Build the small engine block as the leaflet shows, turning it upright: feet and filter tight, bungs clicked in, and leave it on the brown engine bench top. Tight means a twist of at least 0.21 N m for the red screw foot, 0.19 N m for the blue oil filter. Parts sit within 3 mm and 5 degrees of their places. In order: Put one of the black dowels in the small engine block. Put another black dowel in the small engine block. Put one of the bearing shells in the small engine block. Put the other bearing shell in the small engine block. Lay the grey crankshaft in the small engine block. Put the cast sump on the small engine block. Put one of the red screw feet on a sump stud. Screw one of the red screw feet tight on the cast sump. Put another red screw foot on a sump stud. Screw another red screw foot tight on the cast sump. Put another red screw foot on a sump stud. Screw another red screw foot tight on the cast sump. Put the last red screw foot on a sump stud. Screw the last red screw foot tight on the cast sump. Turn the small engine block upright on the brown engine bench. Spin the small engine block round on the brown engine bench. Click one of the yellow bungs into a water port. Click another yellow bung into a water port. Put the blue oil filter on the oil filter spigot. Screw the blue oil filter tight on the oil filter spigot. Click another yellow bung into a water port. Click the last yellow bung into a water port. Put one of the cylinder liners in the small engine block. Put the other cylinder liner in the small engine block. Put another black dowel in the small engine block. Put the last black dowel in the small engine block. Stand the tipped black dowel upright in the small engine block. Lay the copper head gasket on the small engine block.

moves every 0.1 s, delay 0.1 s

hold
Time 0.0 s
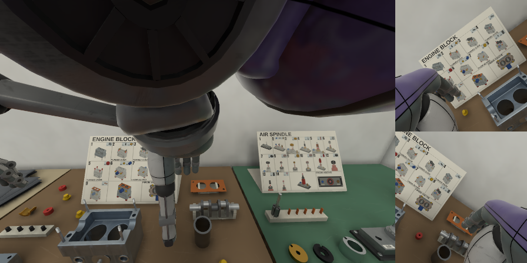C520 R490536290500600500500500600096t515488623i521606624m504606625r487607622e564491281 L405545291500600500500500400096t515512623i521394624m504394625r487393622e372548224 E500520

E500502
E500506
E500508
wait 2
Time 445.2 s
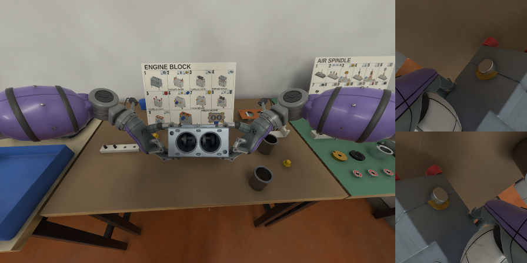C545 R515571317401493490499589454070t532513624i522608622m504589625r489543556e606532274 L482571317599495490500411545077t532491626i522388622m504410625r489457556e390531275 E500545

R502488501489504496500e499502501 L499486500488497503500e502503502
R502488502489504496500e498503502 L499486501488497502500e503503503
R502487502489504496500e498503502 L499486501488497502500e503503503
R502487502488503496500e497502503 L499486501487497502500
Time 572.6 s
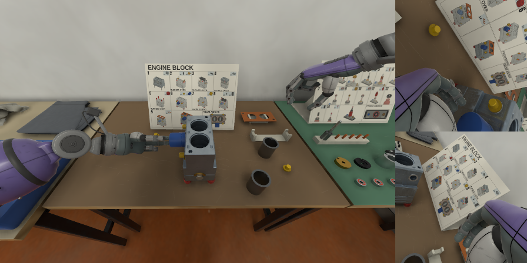C545 R577553339500600500430500571038t515520624i524573625m506574625r490540566e618522255 L470579324600500503502420440058t516490625i524417625m506417626r490458563e378550247 E500545

L498500500
Lr500500501
hold
Rt500501500i500499500m500498500 Lt500497500i500503500m500503500
R500502499500502500500t500502500i500498500 L501499503498500500500t500492500i500505500m500505500
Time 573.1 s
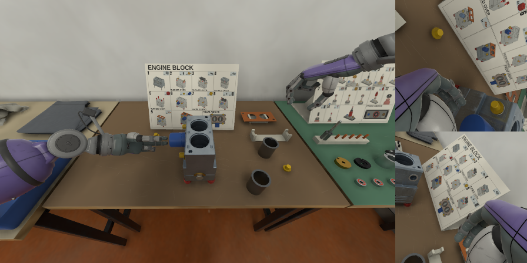C545 R577553339500600500430500571038t515520624i524573625m506574625r490540566e618522255 L468579324600500502502420440058t515490625i524417625m506417626r490460566e377549246 E500545

R501505497500505500500t501508499i499495499m500496499r500500498 L503498508496500500500t500490500i500505500m500505500
R502510494500510500500t500500501i500499500m500499500r500501500 L505496514491501500500t500496500i500505500m500505500
R502514493500515500500t500499500i500501500r500500501 L507494520487501500500t500496500i500505500m500506500
R502517491500518500500t499497501m500501501r500500501 L509492525484501500500t499500500i500501500m500501500e514504531
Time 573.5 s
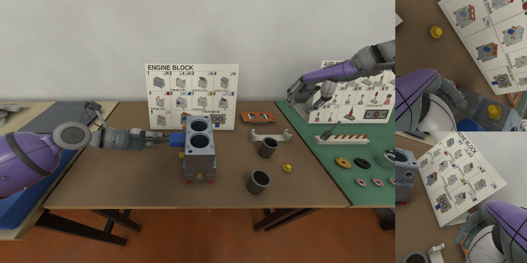C545 R578556337500600500438500578032t515524624i523570625m506571625r490540565e619522253 L469577328600500502501415448044t515482625i524423625m506423626r490460566e379551249 E500545

R503518490500518500500m500501500 L510493526483500500500t500491499i500504500m500504499r500500499
R503517490500518500500 L509496525484500500500t500499500i500502500m500501500r500501500
R503517490500519500500 L508501522486500500500t500494499i500504500m500505499r500500499
R502517491500519500500 L505507513492500500500t500502500i500501500m500501500r500500501
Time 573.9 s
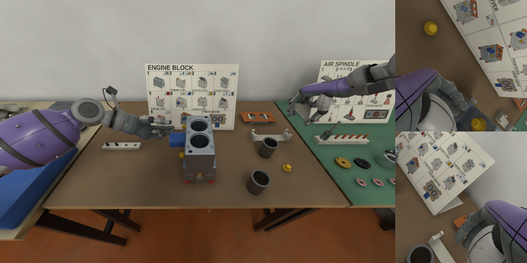C545 R579563333500600500461500592035t515522625i524572625m506572625r490540566e621524246 L473575338600500501500405469036t515478624i524427625m506426625r490460566e386553263 E500545

R502518490500519500500 L502511505497500500500t500502500
R502517490500518500500 L500509500i500499500m500498500
R503517490500518500500
R503518490500518500500 L500500500500500500500
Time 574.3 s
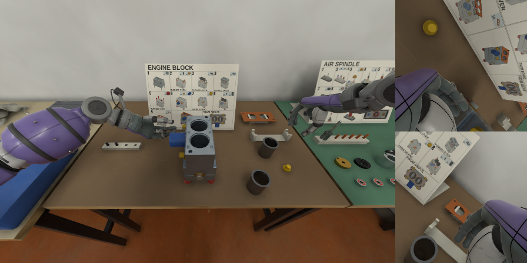C545 R580572328500600500491500600035t515522625i524572625m506572625r490540566e623527240 L474579341600500501500403474037t515479624i524427625m506427625r490460566e390555267 E500545

R502517491500518500500
R502517490500519500500
R502517490500519500500
R502517491500518500500
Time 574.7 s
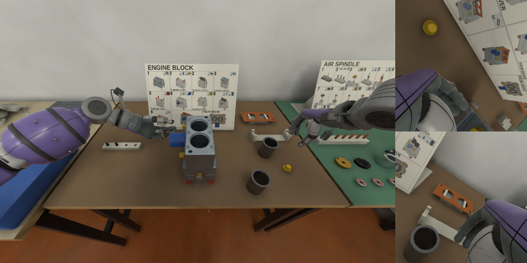C545 R581579324500600500519500598035t515522625i524572625m506572625r490540566e623528239 L474578341600500501500403474038t515480624i524427625m506426625r490460566e390555267 E500545

R502517491500518500500
R503518491500519500500
R502518490500519500500
R502517490500518500500
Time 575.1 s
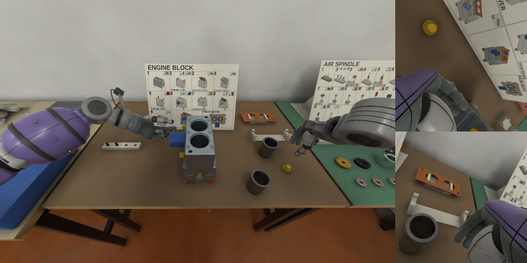C545 R582586321500600500541500591035t515522625i524572625m506572625r490540566e623529241 L474578341600500501500403474038t515480624i524427625m506426625r490460566e390555267 E500545

R502517490500518500500
R503517491500518500500e497501512
R502515492500516499500
R502510494500512499500 L500500500
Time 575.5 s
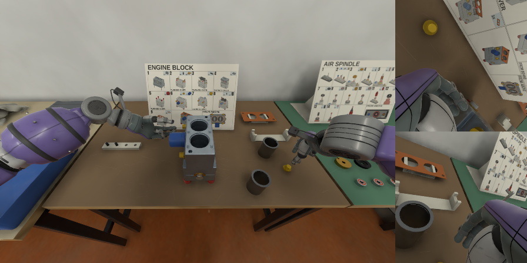C545 R583593316500600500564500577035t515522625i524572625m506572625r490540566e622530245 L474578340600500501500403474038t515480624i524427625m506426625r490460566e390555267 E500545

R501508496499508500500
hold
hold
hold
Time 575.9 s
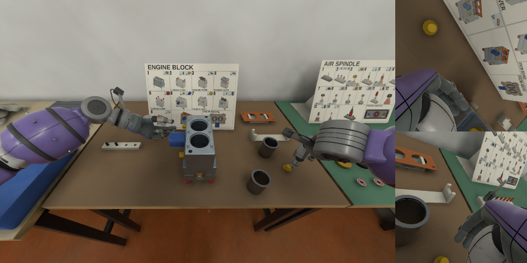C545 R584595315500600500571500570035t515522625i524572625m506572625r490540566e621531247 L474578340600500501500403474038t515480624i524427625m506426625r490460566e390555267 E500545

R500503500
R499507500
R498513500
R498517501
R499519501
